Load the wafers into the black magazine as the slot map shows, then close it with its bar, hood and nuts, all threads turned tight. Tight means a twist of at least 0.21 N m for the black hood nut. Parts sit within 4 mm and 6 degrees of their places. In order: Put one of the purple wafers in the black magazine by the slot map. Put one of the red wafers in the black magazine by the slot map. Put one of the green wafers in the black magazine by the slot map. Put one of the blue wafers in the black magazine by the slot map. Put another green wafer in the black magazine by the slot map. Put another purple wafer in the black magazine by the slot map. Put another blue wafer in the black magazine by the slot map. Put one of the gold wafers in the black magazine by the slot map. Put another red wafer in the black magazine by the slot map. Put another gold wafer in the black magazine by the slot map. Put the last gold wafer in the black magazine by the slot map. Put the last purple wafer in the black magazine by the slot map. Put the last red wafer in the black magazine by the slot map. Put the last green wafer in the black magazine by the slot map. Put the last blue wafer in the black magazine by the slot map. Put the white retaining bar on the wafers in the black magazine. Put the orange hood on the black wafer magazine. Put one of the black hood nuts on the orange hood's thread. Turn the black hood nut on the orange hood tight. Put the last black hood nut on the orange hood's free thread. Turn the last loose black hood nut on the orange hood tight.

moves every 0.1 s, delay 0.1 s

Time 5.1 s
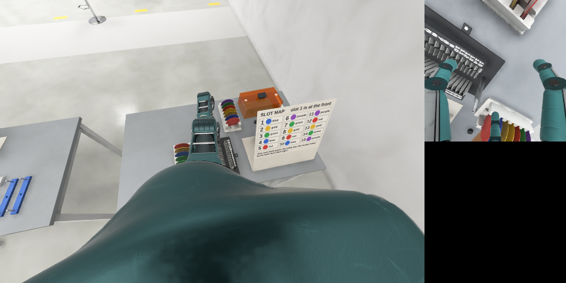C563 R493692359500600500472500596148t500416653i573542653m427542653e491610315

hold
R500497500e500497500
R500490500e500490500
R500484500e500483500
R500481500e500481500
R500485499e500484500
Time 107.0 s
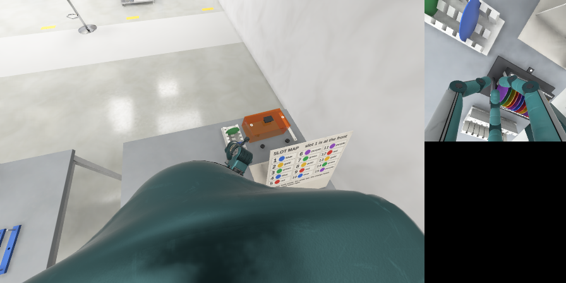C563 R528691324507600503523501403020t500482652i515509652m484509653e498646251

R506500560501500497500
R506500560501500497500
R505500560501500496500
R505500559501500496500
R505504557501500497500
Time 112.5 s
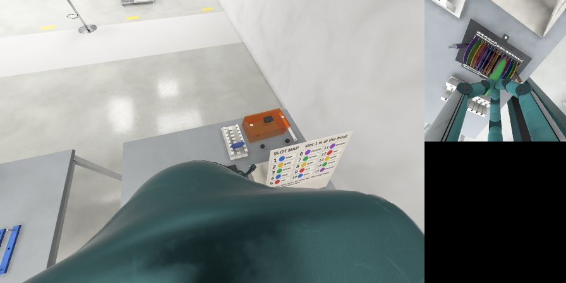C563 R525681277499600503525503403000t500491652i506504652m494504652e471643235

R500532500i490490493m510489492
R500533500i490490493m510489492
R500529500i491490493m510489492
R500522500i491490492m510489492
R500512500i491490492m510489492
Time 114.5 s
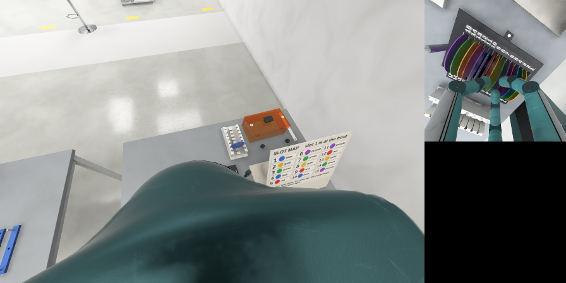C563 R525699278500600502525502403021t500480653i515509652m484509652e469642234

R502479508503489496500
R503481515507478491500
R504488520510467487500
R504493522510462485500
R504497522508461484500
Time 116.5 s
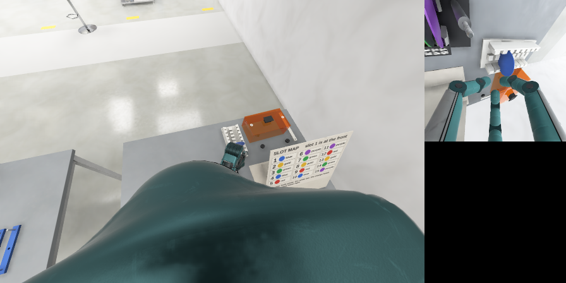C563 R536691326526580554491446584021t500481652i516509653m484509652e496647249

R506499525479465485500
R506499525478464488500
R505499525477464490500
R505500524477464493500
R505502524477463497500
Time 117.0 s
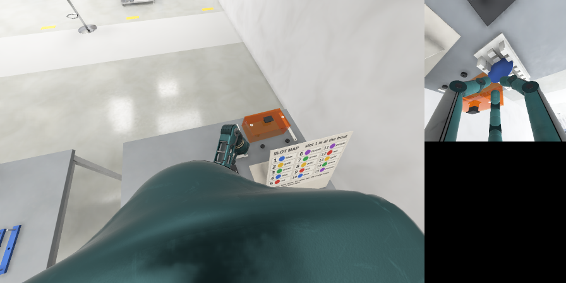C563 R538691338516592535434483573021t500481652i516509653m484509652e500644265

R505504524476465501500
R506507523477469504500
R505513519483478504500
R503517512490488503500
R500512506495495502500
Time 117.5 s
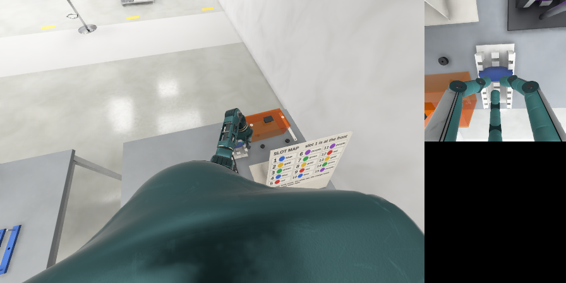C563 R541696348501600502405500531021t500481652i516509653m484509652e506634287

hold
hold
R500500499501500500500
hold
R500502500t500503500i497498500m501499501
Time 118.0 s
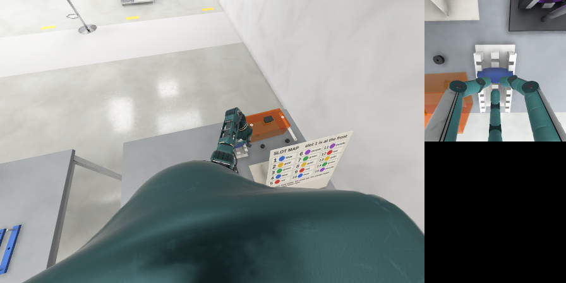C563 R541697350500600500404500529021t500481652i516509653m484509652e507632292

R500508500t500505500i495497500m503498501
R499513500m504498500
R500512501t500505500i495497500m505497500
R500508501t500505500i495497500m505497500
R500504500t500505500i495497500m505497500
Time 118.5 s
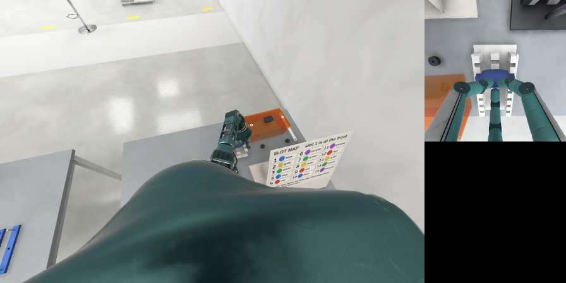C563 R541702350500600500404500529008t500488652i510506653m488507653e508631292

Rt500505500i495497499m505497499
Rt500505500i495497499m501499499
R500497500t500501499i497498498m503498498
R500485500t500505497i492495495m508495495
R500469500t500509494i487492491m514492492
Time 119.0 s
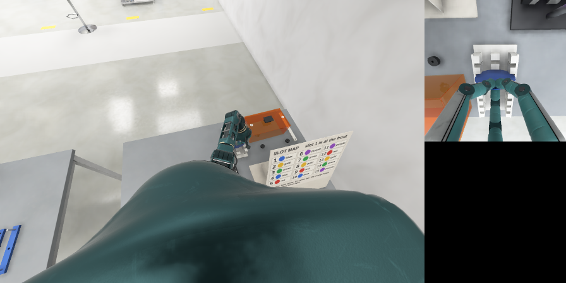C563 R541700350500600500404500529002t500492653i507504653m490506653e507631292

R500454500t500512493i484491489m517490490
R500447499t500511494
R500454499
R500467500
R500483501
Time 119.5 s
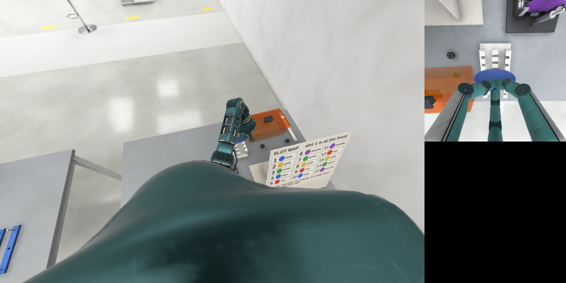C563 R541677350500600501404500529000t500493652i506503652m492505652e507632292

R500494501
hold
hold
R499499485
R498498468500499501500
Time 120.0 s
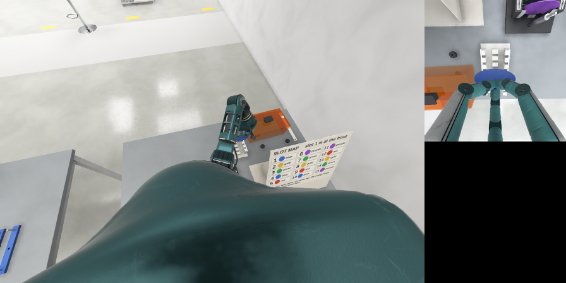C563 R541676349500600500404500529000t500493652i506503652m492505652e507631292

R496497451502499503500
R496496440504499504500
R495496434504499504500
R495496434504499503500
R495496435503499504500
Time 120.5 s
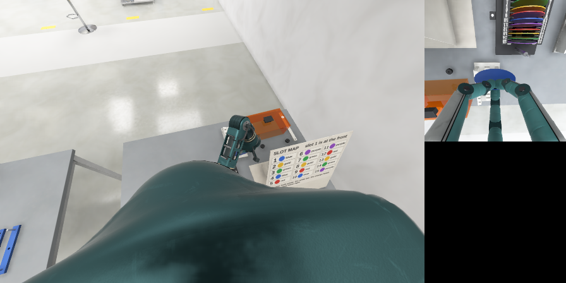C563 R538674317494600507404492527000t500493652i506503652m492505652e502644263

R495496436501499504500
R495496436499499504500
R495496436497499505500
R495496436496499505500
R496497438495499505500
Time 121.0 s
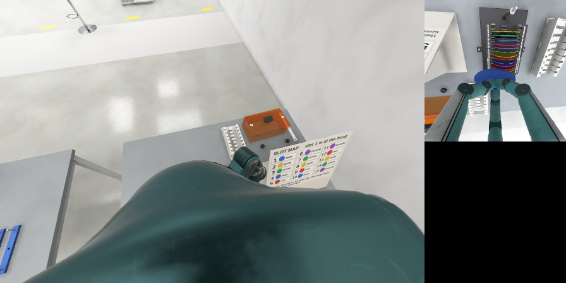C563 R536671286486599507404485525000t500493652i506503652m492505652e494647243

R497502445492500508500
R498508455491500511500
R499518471492500512500
R501528485494500510500
R501535494496499506500
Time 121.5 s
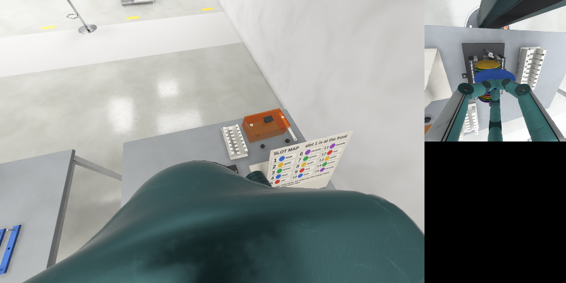C563 R534678261468595494408471528000t500493652i506503652m492505652e485646238

R500538498
R499537500
R499534500
R500529500
R501523500
